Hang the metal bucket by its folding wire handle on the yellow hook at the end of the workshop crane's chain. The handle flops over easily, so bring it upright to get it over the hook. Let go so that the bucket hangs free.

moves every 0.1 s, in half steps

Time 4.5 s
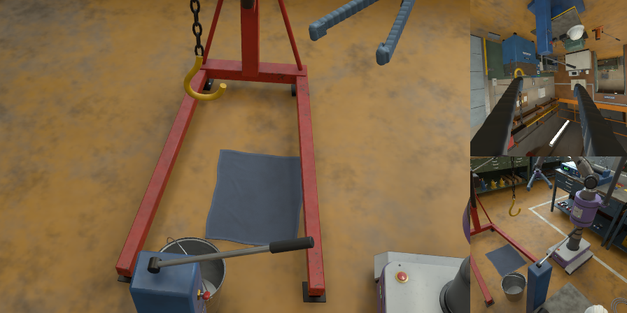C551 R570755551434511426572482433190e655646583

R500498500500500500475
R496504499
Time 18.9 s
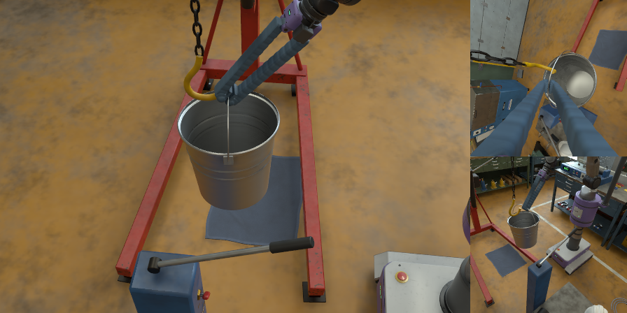C551 R492765517440580501580560508000e634607495

R445490511
R448500508
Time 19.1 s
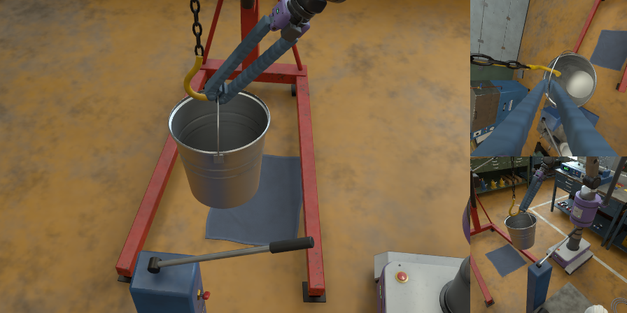C551 R486766519440580501580560508000e630609496

R456514505
R464524504
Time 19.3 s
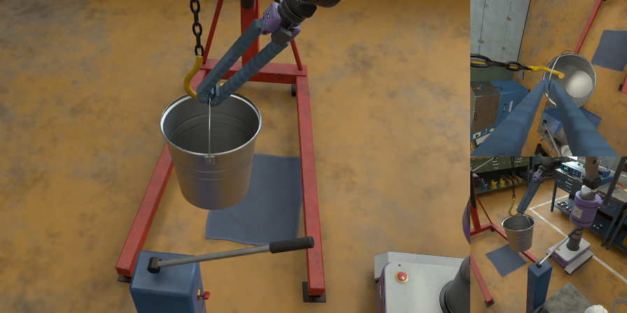C551 R481770519439580501579560508000e625612497

R478528502501500503500
R488528504
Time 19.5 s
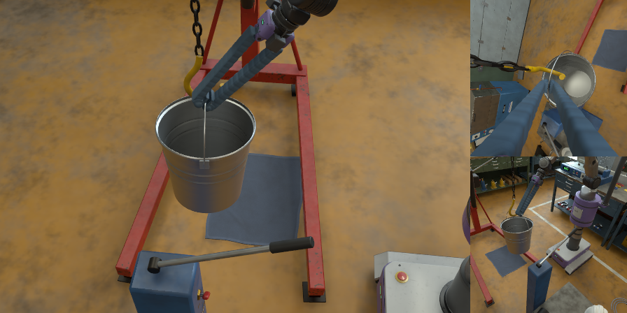C551 R478774520439579502579561508000e620614498

R496522500
R500520500
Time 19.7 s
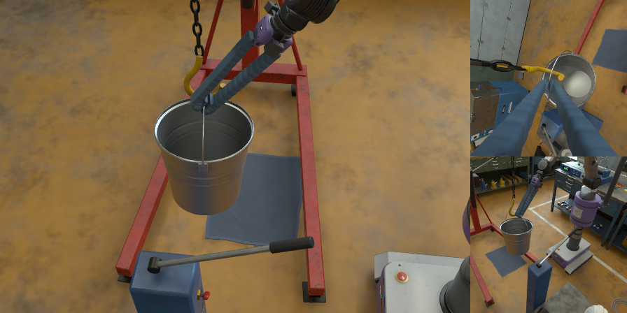C551 R477777520439579502579561508000e617616498

R502514501
R504510501
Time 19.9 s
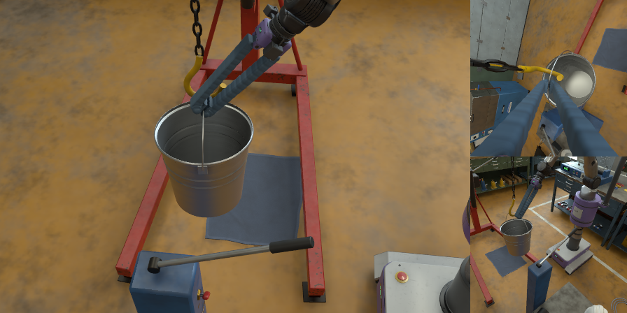C551 R477780520439579501579561508000e615617499

R503506499
R503506497
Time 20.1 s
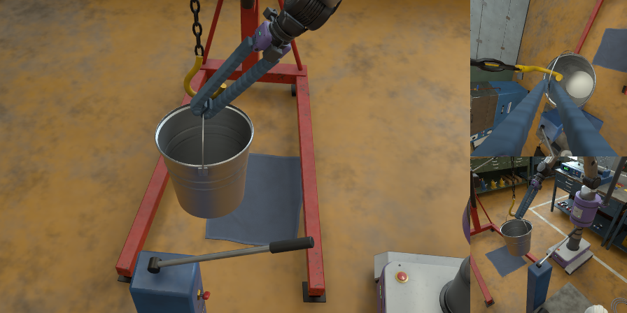C551 R477781520439579502579561508000e614618499

R504502500
R504500500
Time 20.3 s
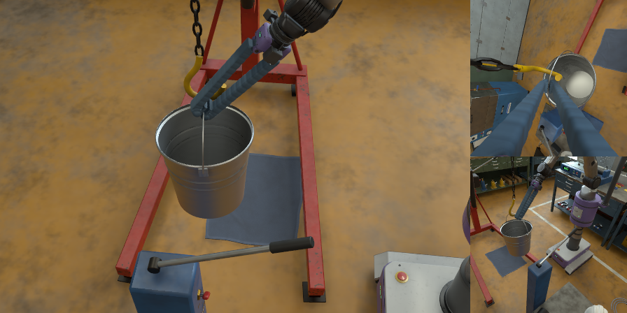C551 R477782520439579502579561508000e614618499

R503502497
R503504497
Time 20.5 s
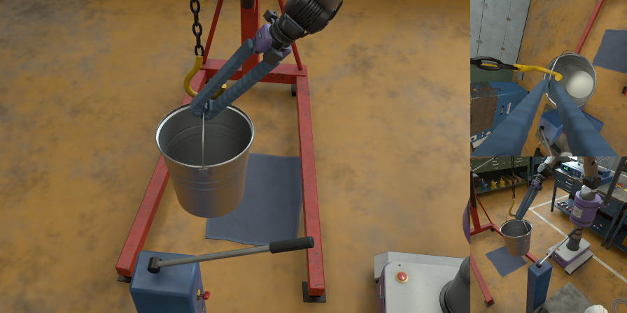C551 R477782520439579503579561509000e613619499

hold
hold
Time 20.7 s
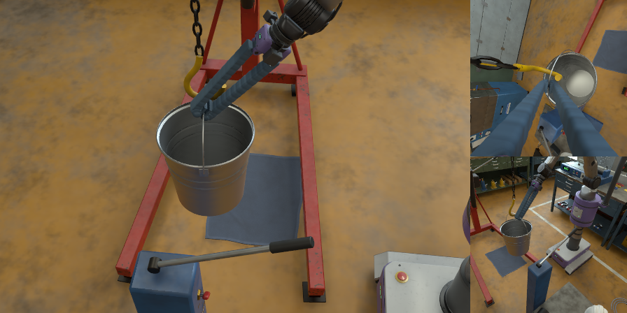C551 R477783520439579503579561509000e613619499

R505500498496500500500
hold
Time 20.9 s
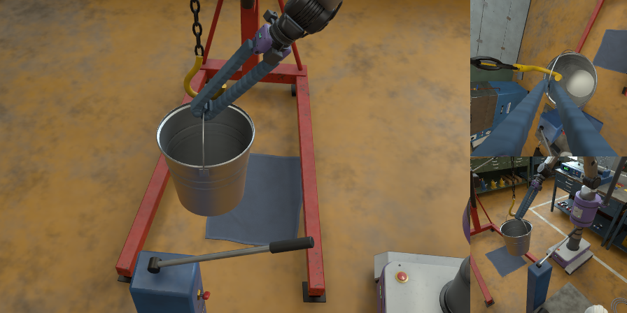C551 R477782520439579502579561509000e613619499

hold
R503506499496502499529
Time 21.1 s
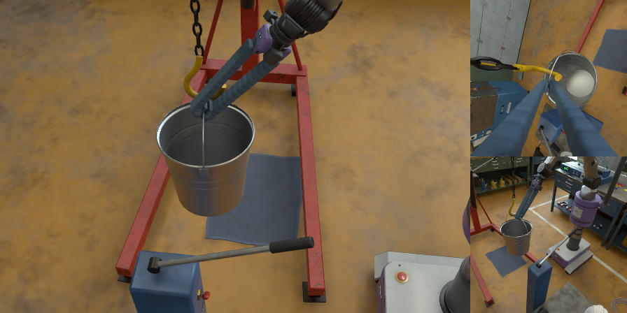C551 R477782520439579502579561509000e613619499

hold
hold
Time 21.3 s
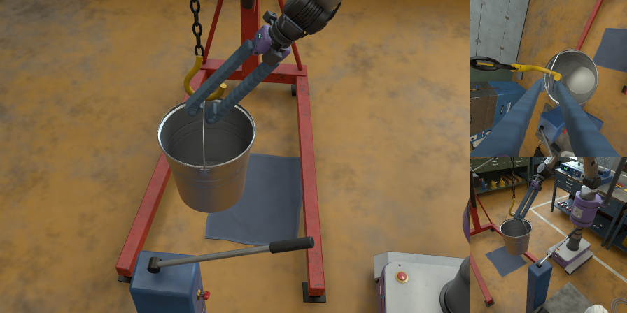C551 R477784520439579502579561508035e613619499

hold
R504494500
